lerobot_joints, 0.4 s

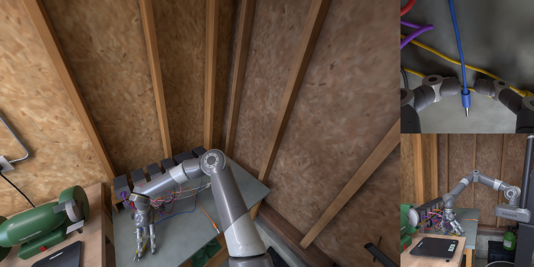R joints -1 66 60 101 -83 63 -121, 454 399 4, -3 7 -100, -98 -20 2, 17, tips 0 -21 158, 30 125 157, 0 19 160, -30 125 157. Torso joints 752. Base. Camera 30 147 847, 86 -9 -49, -11 -99 0
{"j1.pos": -0.8, "j2.pos": 66.1, "j3.pos": 59.8, "j4.pos": 101.1, "j5.pos": -83.4, "j6.pos": 63.4, "j7.pos": -120.8, "grip.pos": 11, "thumb_x.pos": 0.0, "thumb_y.pos": -21.0, "thumb_z.pos": 157.7, "index_x.pos": 30.3, "index_y.pos": 125.1, "index_z.pos": 156.5, "middle_x.pos": 0.0, "middle_y.pos": 19.1, "middle_z.pos": 160.0, "ring_x.pos": -30.3, "ring_y.pos": 125.2, "ring_z.pos": 156.6, "t1.pos": 751.7, "forward.pos": 0.0, "left.pos": 0.0, "turn_left.pos": 0.0}

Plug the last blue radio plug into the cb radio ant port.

{"j1.pos": -2.0, "j2.pos": 66.4, "j3.pos": 59.6, "j4.pos": 100.1, "j5.pos": -83.3, "j6.pos": 63.7, "j7.pos": -120.6, "grip.pos": 8, "thumb_x.pos": 0.0, "thumb_y.pos": -18.0, "thumb_z.pos": 157.7, "index_x.pos": 30.3, "index_y.pos": 125.0, "index_z.pos": 156.6, "middle_x.pos": 0.0, "middle_y.pos": 15.0, "middle_z.pos": 160.0, "ring_x.pos": -30.3, "ring_y.pos": 125.0, "ring_z.pos": 156.8, "t1.pos": 751.7, "forward.pos": 0.1, "left.pos": 0.0, "turn_left.pos": 0.0}
